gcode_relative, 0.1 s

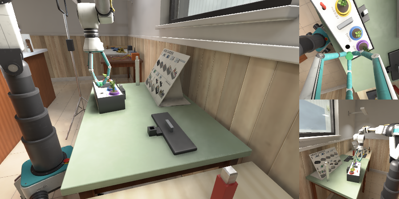R 311 -240 141, 1 -5 -100, 32 -95 5, 20, tips 0 -15 198, 14 9 199, -14 9 199. Base. Camera 109 -931 362, 54 74 -41, 81 -59 1

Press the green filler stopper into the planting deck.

G91 G1 X0.4 Y0.9 Z-5.5 A0.0 B0.0 C0.0 S37.5
